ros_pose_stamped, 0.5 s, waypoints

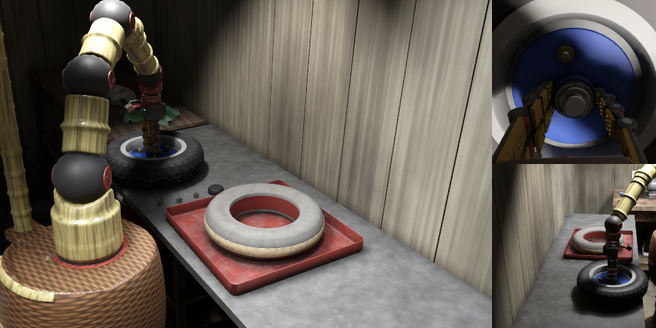R 577 365 94, 0 0 -100, -34 -94 0, 56. Base. Camera -600 -960 849, 72 55 -42, 62 -78 3
pose: {position: {x: 0.5771, y: 0.3655, z: 0.0937}, orientation: {x: 0.985, y: -0.174, z: -0.001, w: 0.000}}
gripper: {position: 0.0563}
base: {forward: 0.0000, left: 0.0000, turn_left: 0.000}

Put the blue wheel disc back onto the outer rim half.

pose: {position: {x: 0.5770, y: 0.3660, z: 0.0927}, orientation: {x: 0.985, y: -0.174, z: 0.000, w: -0.003}}
gripper: {position: 0.0674}
